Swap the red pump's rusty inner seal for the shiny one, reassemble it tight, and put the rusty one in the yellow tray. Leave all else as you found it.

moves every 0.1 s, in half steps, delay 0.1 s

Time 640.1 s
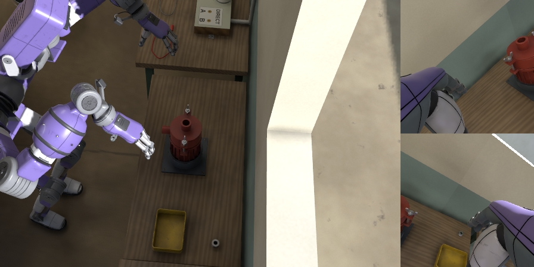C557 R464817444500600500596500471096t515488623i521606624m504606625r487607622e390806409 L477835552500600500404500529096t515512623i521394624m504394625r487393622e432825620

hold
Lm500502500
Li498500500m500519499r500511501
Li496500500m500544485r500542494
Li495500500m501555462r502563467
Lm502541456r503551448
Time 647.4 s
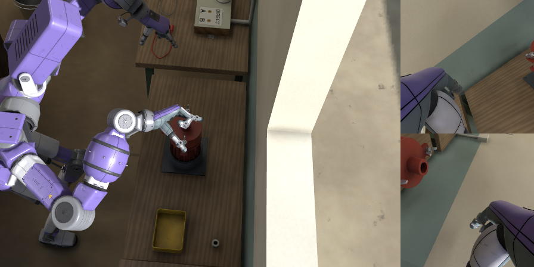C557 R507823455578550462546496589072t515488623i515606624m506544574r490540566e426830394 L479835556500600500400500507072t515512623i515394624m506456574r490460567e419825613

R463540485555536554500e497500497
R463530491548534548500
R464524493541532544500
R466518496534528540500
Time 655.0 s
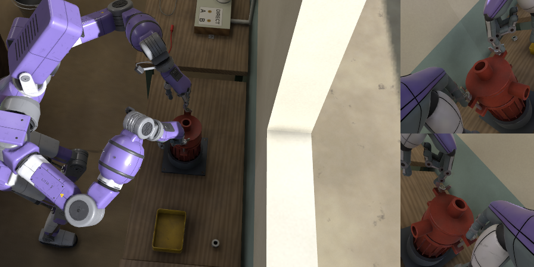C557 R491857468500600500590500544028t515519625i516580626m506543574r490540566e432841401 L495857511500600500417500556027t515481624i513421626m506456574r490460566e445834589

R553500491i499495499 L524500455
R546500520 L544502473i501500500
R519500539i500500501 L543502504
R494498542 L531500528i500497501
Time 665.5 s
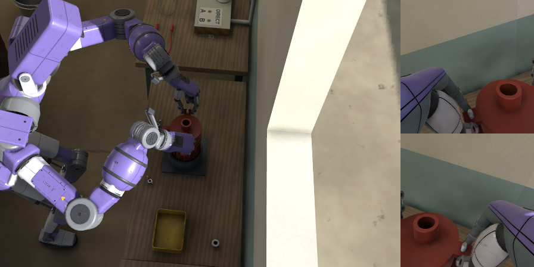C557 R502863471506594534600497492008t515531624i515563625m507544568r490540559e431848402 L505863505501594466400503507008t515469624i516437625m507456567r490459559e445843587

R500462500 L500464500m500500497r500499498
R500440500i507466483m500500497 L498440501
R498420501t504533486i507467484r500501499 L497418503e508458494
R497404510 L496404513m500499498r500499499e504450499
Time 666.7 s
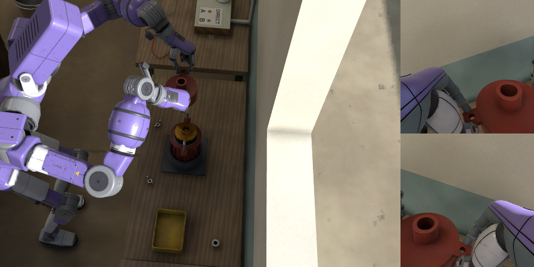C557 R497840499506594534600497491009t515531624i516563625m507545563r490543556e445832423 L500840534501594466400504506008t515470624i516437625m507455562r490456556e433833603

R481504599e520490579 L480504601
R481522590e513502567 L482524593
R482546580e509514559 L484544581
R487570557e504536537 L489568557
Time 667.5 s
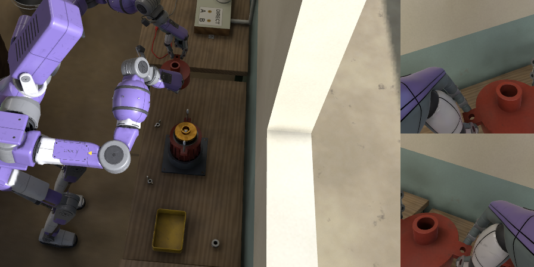C557 R492861529506594534600497491009t515531624i516563625m507545563r490543556e449841444 L494861564501594466400503506008t515470624i516437625m507455562r490456556e407836619

R498596499t505532486e487554488 L498596499
R499596498e486554492 L498596499
R499590498e485548493 L499590502
R496576499e487538496 L498576499
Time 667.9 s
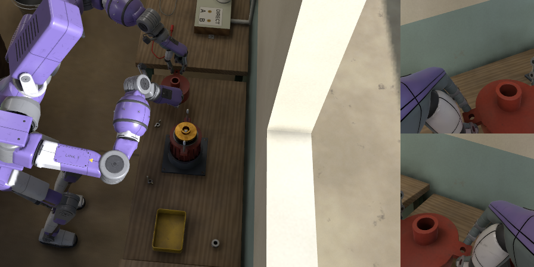C557 R492883529506594534600497491008t515531624i516563625m507545563r490543556e447853442 L494883564501594466400503506008t515470624i516437625m507455562r490456556e404840620

R498556499e490528497 L498556499
R499536498e494518498 L498536499
R499520498e496512499 L498520499
Re498504499
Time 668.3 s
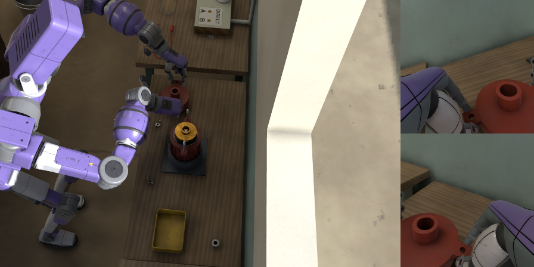C557 R492897529506594534600497491009t515530624i516563625m507545563r490543556e444860441 L494897564501594466400503506008t515470624i516437625m507455562r490456556e405844620

R498502499 L498502501
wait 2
R498504499t502517495i502483494 L498506499t502483495i503518494
Rt499500500i500499500 L500504500t499500500i500501500
Rt500499500i500501500 Lt500501500i500499500
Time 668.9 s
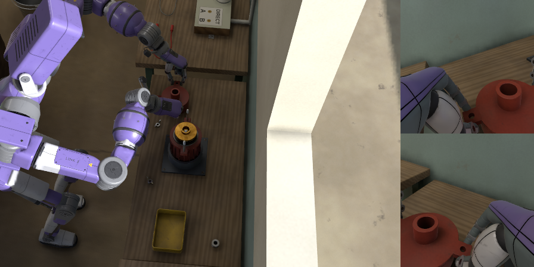C557 R492898529506594534600496491009t516530624i515563625m507545563r490543556e444861441 L494898564501594466400504506009t515470624i516437625m507455562r490456556e405844619

Rt500499500i500501500 Lt500501500i500499500
Rt500498500i500501500 Lt500501500i500499500
Rt500498500i500502500 Lt500502500i500498500
Rt500491500i500508500m500499504r500499504 Lt500509500i500491500m500501504r500502504
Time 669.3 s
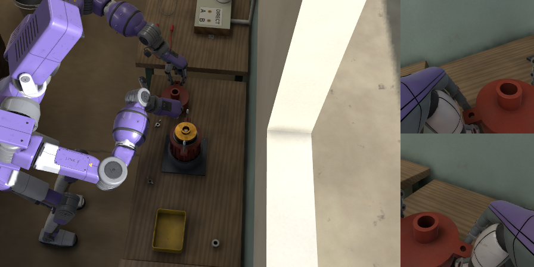C557 R491898529506594534600497492013t516528624i515566626m507545563r490543556e444861441 L494898564501594466400503506012t515472624i516434626m507455562r490456556e405844619

R500496500t500489500i500512500m500498507r500498506 L500496500t500514500i500485499m500502507r500503506
R500476500i500508500m500498507r500497507 L500476500t500517500i500483500m500502508r500503507
R500452500t500496500m499500506r500499505 L500450500t500517500i499483500m499500506r500501506
R500424500m499500505r500499504e514458502 L500422500t500517500i499484500m499499505
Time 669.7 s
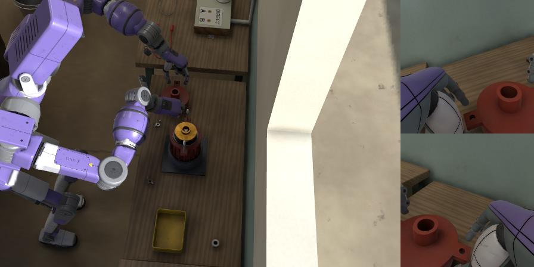C557 R491895529506594534600497491027t515517624i515576626m507543570r490540563e444860441 L494895564501594466400503506035t515487624i516418626m507457570r490460562e405843620

R502404501e518446503 L498404499t500517500i500485500r500500503
R499396502m500500502e517442507 L500394500m500500502
R500396500e514442508 L501392498500500500500m500500501
R499390496e513440506 L502390492t500501500
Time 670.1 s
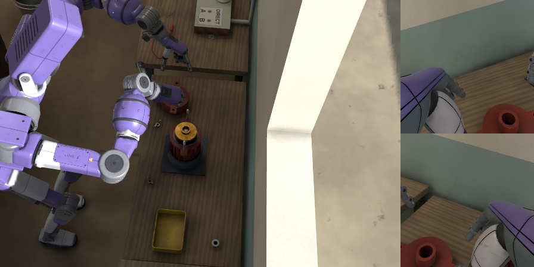C557 R491874529506594534600497491028t515517624i516576626m506543574r490540566e447850442 L494874564501594466400504506063t515506624i515400626m506456574r490460566e404839620

R498396485e509444498 L501398482
R498406464e504448480 L505408462502504501500
R499420441498498501500 L508422440504508499500
R498450418491496502500 L510452417511516497500
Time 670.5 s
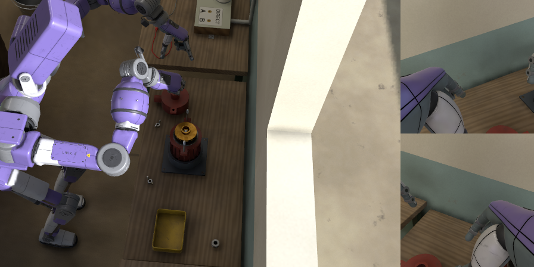C557 R491853524506594534600497492028t515517624i516576626m506543574r490540566e449838441 L495853558501594467400504508064t515507624i515400626m506456574r490460566e411836618

R496476403485492502500 L512476405516524496500
R496496396485492502500 L514494398516524496500e578494444
R496502396489494501500 L513498393516522496500e575492437
R494506394489494501500 L513500389514522496500e573492430
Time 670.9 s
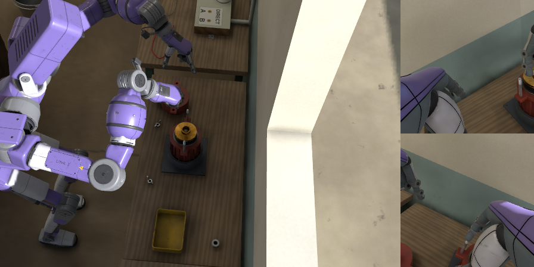C557 R490848502504597525600497497028t515517624i516576626m506543574r490540566e446834426 L498848538499597477403504524064t515507624i515400626m506456574r490460566e428836607

R494506394489494503500 L513502389514522496500e569492425
R496504396489494503500 L515500389514522496500e564488419
R496502394487494502500 L513500387514522496500e560484412
R494504394487494500500 L512500393516522496500
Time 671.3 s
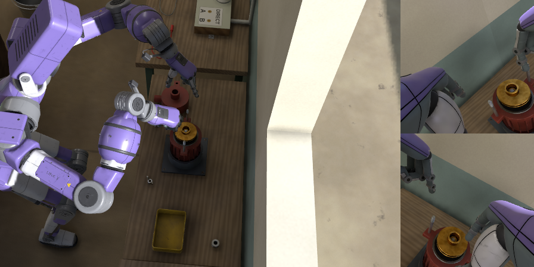C557 R489850479502598517600498501028t515517624i516576626m506543574r490540566e438835409 L501848514498599488409503540064t515507624i515400626m506456574r490460566e443834591

R494504394489496501500 L512502399514522496500
R495504392489496503500 L512512405512520495500
R496504394489494503500e443494445 L510528417509516497500
R496504396487494500500e439492446 L505548447505508497500
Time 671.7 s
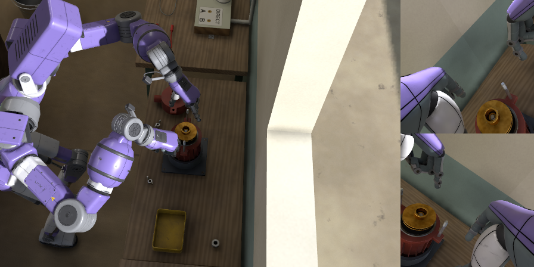C557 R488850456501600509600499505028t515517624i516576626m506543574r490540566e427836395 L503850493499600499416500554064t515507624i515400626m506456574r490460566e453831572

R495504398487494500500 L501564475
R495502413491496502500 L500556494
R496502430494496500500 L502538499
R498502458496498501500 L500522500
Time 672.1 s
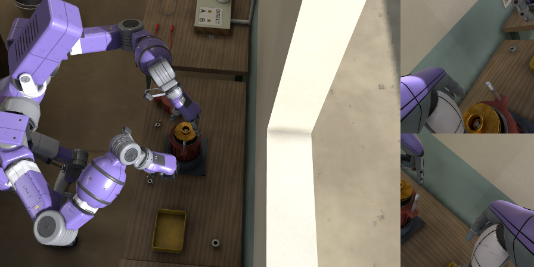C557 R487851435500600502600500510028t515517624i516576626m506543574r490540566e415835385 L504861488500600500417500556064t515507624i515400626m506456574r490460566e454836567

R500500485
hold
R499500502
L500502500t500497500
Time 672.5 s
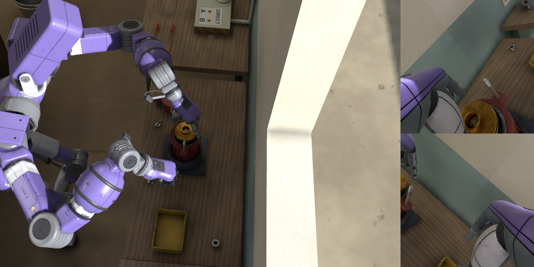C557 R487851432500600500599500510028t515517624i516576626m506543574r490540566e412835383 L504863488500600500417500556064t515507624i515400626m506456574r490460566e454838567

L502518501t500491500i500506500
L501532502t500488500i500510500e498508506
L501524502t500489500i500510500e498504506
Lt500496500i500509499
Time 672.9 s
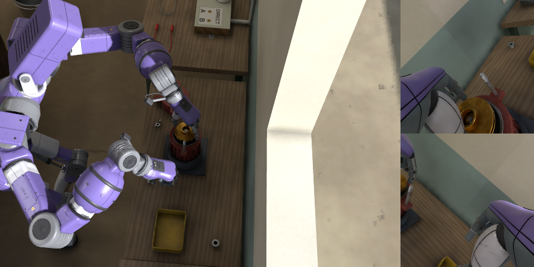C557 R487851432500600500599500510028t515517624i516576626m506543574r490540566e412835383 L504868488500600500417500556050t515497625i515408626m506456574r490460566e454839568

L500500500t500494500i500503500
Lt501481500i501515501m500500497r500500497
Lt502467497i502528499
Lt502465496i502531497m500500497
Lt502465495i502533496m500500497r500500497
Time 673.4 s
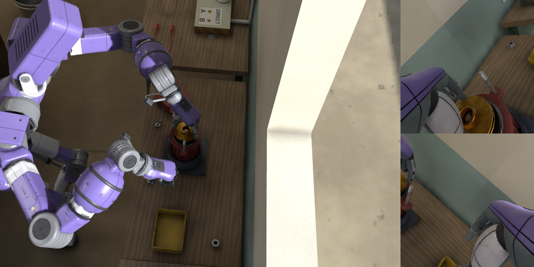C557 R487851432500600500599500510028t515517624i516576626m506543574r490540566e412835383 L504868488500600500417500556046t515495625i516411626m506456572r490460564e454839568

Lm500500497
Lm500500497r500500497
L500500500500496500500m500500497r500499497
L502500499500478500500
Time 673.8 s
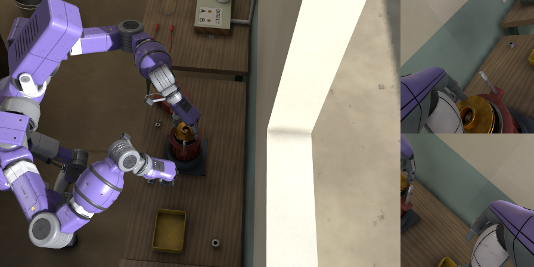C557 R487851432500600500599500510028t515517624i516576626m506543574r490540566e412835383 L504868488500600500417500556046t515494625i516411626m506456568r490460560e454839568

L502502499500456500500m500500497r500499497
L502500501500446500500
L502500501500442500500t509465495m500500497r500499498
L502500501500440500500
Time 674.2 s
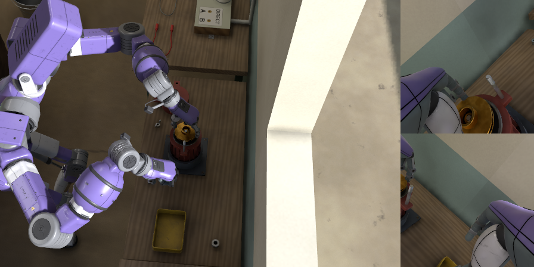C557 R487851432500600500599500510028t515517624i516576626m506543574r490540566e412835383 L504868488500600500404500528045t510494624i518412626m506456565r490459557e455839565

L502500501502444501500
L502502501502464501500
hold
hold
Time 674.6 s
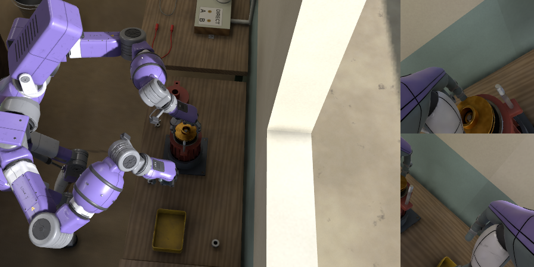C557 R487851432500600500599500510028t515517624i516576626m506543574r490540566e412835383 L504868488500600500400500497046t516495625i516412626m506456563r490458556e456838558

L502500499t503473497i501524498m500499500r500499500
Lt501491500i500508500
Lt499500500i500499500m500501500r500501500
Lt500501500m500501500r500501500
L500498500t500501500i501498500
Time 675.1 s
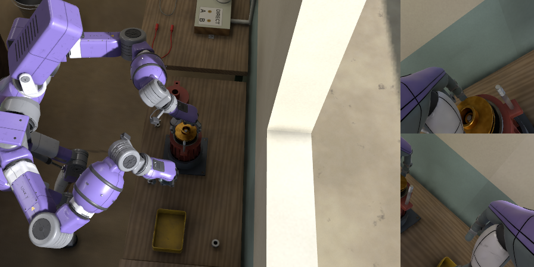C557 R487851432500600500599500510028t515517624i516576626m506543574r490540566e412835383 L504867488500600500400500497049t516497624i515410626m506456563r490458556e456838557

Lt500501500i500498500
L500500500t500506500i500494500m500500502r500500501
L500498500t500507500i500493500m500500506r500501505
L498480501501504504500t500505500m500500508r501502506
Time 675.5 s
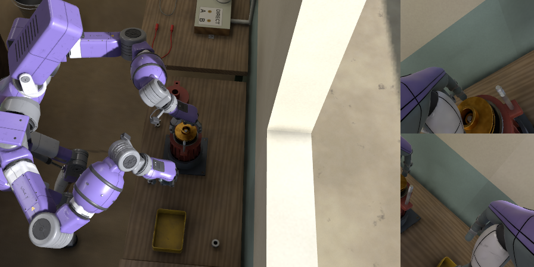C557 R487851432500600500599500510028t515517624i516576626m506543574r490540566e412835383 L504867488500600500400500497056t515502625i515405626m506456564r490458557e456838557

L496462501501508511500r500502506e502472494
L496466501502512520500m500500505r500500505e502468492
L496480501502518528500
L496488501503520532500i499500499m500500503
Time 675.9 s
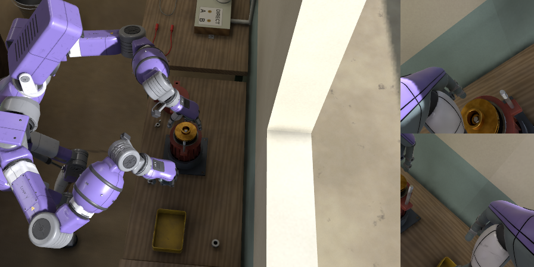C557 R487851432500600500599500510028t515517624i516576626m506543574r490540566e412835383 L503861489489599502401489504060t515505624i516402626m506457572r490460564e456833557

L496486501503520532500r500500501
L496490501503522530500
L496496501504520528500i500499500e501470475
L498510501502514520500
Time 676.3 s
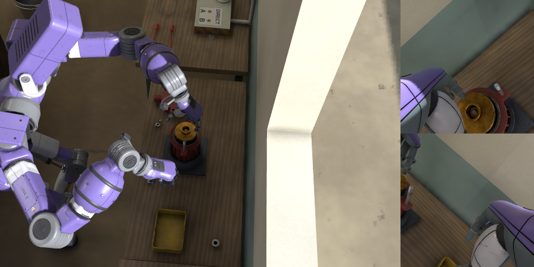C557 R487851432500600500599500510028t515517624i516576626m506543574r490540566e412835383 L501859489467594508408466519060t515505624i515402625m506457574r490460566e457830552

L498520501501506511500
L498520501
hold
hold
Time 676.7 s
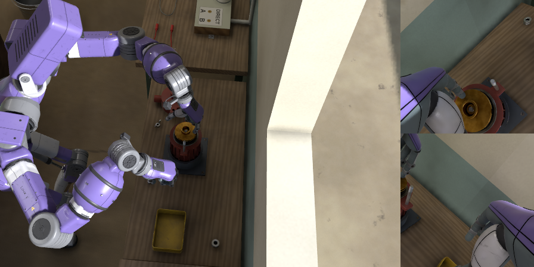C557 R487851432500600500599500510028t515517624i516576626m506543574r490540566e412835383 L500860489462592509411461523061t515505624i514402625m506457574r490460566e457828550

L496512534
L487512563i501500500
L459512559
L431512529i500503501e490514555
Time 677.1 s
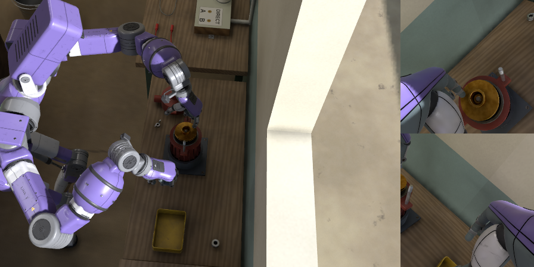C557 R487851432500600500599500510028t515517624i516576626m506543574r490540566e412835383 L498860497463592509411462523062t515505624i515400625m506457574r490460566e457829556

L427512486e496500520
L440512450i503505502e503484484
L472510427i504502501e510482447
L511510424i504499500e510488426
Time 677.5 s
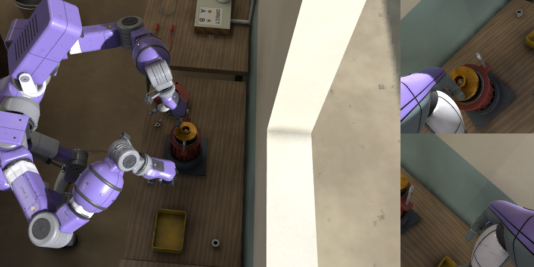C557 R487851432500600500599500510028t515517624i516576626m506543574r490540566e412835383 L485860492463592509410462522060t515505624i513404626m506457574r490460566e455828562

L545512447i504498500e507492427
L566512476
L569512515i504496500
L554510548i503491499
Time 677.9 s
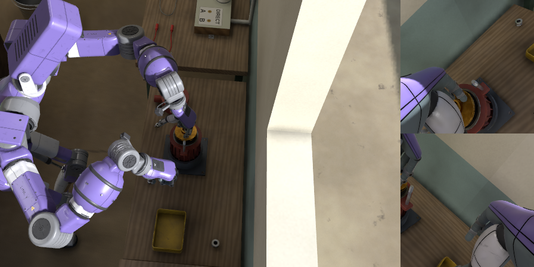C557 R487851432500600500599500510028t515517624i516576626m506543574r490540566e412835383 L496860484461592510411460522057t515505624i516410627m506457574r490460566e457825549

L522510573i501489498
L483512576i501490497
L447512557
L426514524i500499499e490512553
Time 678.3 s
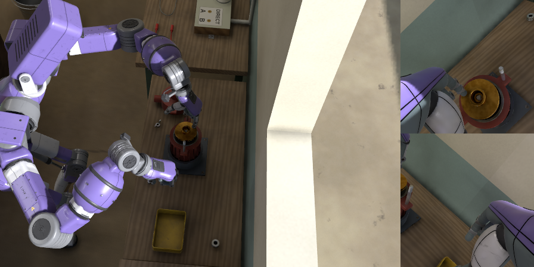C557 R487851432500600500599500510028t515517624i516576626m506543574r490540566e412835383 L498860497462592509411461523063t515505624i519396624m506457574r490460566e456826558

L427512480i499505501
L443512445i500510503
L480512427i501509503
L517512424i502507503
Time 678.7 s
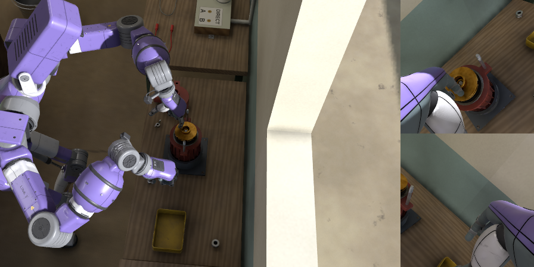C557 R487851432500600500599500510028t515517624i516576626m506543574r490540566e412835383 L486860492463592509410462522063t515505625i513397623m506457574r490460566e455827562

L551512449i503506502
L568512481
L563512519i506499500
L549508552i505492499
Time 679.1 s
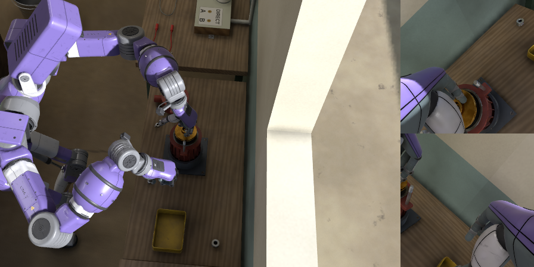C557 R487851432500600500599500510028t515517624i516576626m506543574r490540566e412835383 L497860484461592510411460522055t516505624i514413627m506457574r490460566e457826548

L515508574i503488499e496504561
L477510575i501489499
L443512552i501491499
L426514515i499495499
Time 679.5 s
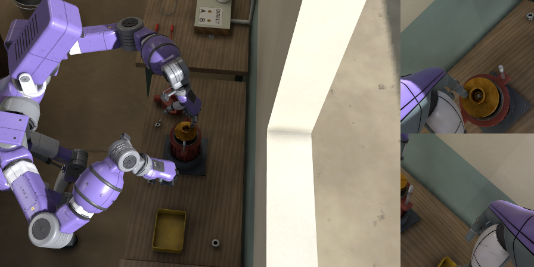C557 R487851432500600500599500510028t515517624i516576626m506543574r490540566e412835383 L497859497462592509411461523062t516505624i520400626m506457574r490460566e456826558

L430512475i499501500
L449512441i499507501
L486512423i501507501
L524510428i502505500
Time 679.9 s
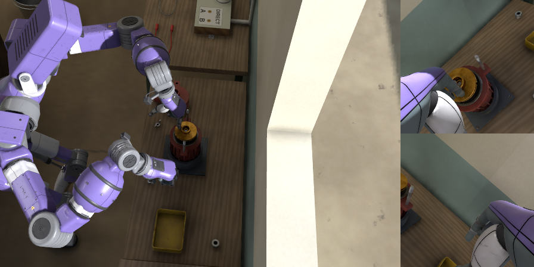C557 R487851432500600500599500510028t515517624i516576626m506543574r490540566e412835383 L486859491463592509410462522063t515505624i514397624m506457574r490460566e456827561

L554510454i504504500
L569512487i506501498e501492456
L563510525i506495498e500496492
L543508557i504489498e500502529
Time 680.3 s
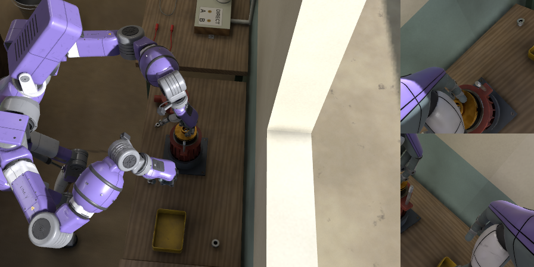C557 R487851432500600500599500510028t515517624i516576626m506543574r490540566e412835383 L497860485461592510411460522056t515505624i515412625m506457574r490460566e457825548

L505506573i501487499e494508567
L470508572i500489499
L442510541i500492500
L430508510503500503500
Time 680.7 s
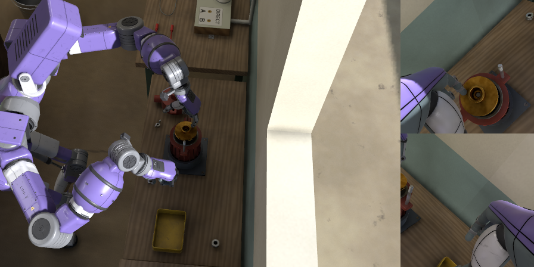C557 R487851432500600500599500510028t515517624i516576626m506543574r490540566e412835383 L496859498462592509411461523064t516505624i520395623m506457574r490460566e456826559

L449486495501504496500i499505503
L478466496497506489500i498512504
L512476489494508479500i498509502
L534506479491508474500i498505501
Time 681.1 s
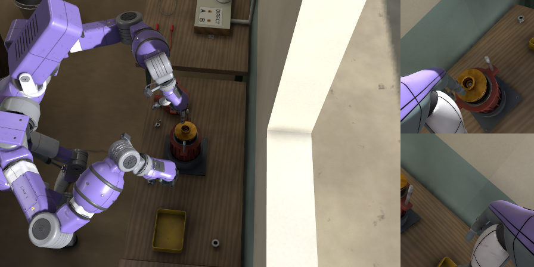C557 R487851432500600500599500510028t515517624i516576626m506543574r490540566e412835383 L489855497470595508409468526062t515505625i517399625m506457574r490460566e455826566

L544524472491510474500
L544526472490510472500
L544526473490510472500
L540524477491510474500
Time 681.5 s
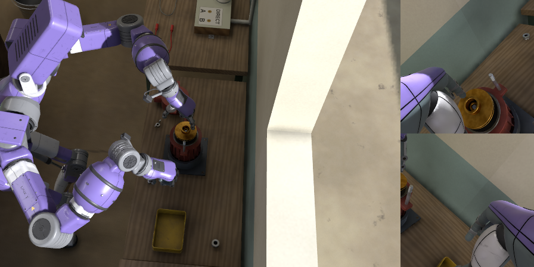C557 R487851432500600500599500510028t515517624i516576626m506543574r490540566e412835383 L499860491490599503407489535061t516505624i515401626m506457574r490460566e455829566

L526514485494506484500
L508506494
L501502498499500498500
L500500500
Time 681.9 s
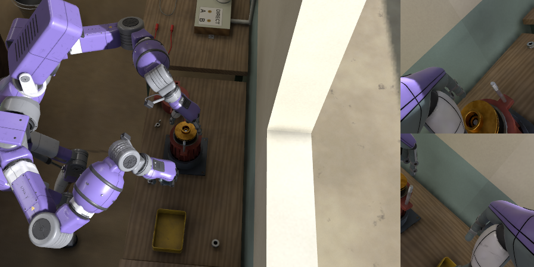C557 R487851432500600500599500510028t515517624i516576626m506543574r490540566e412835383 L504862488500600500408499538061t516505624i515401626m506457574r490460566e455833566

L500502500t500497500i500502500
L500516500t500492500i500508500
R500498500 L500530500t500488500i500511500
L500524500t499493500i499507500
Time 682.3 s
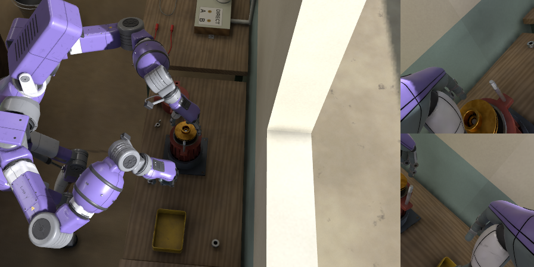C557 R487851432500600500599500510028t515517624i516576626m506543574r490540566e412835383 L504864488500600500408500538052t516499625i515407626m506457574r490460566e455834566

Lt500493500i500505500m500500499r500500499
Lt500483500i501515500m500500497r500500497
Lt501472498i502527498
Lt501471498i502528498m500500497r500500497
Lt501468496i502530496m500500497r500500497
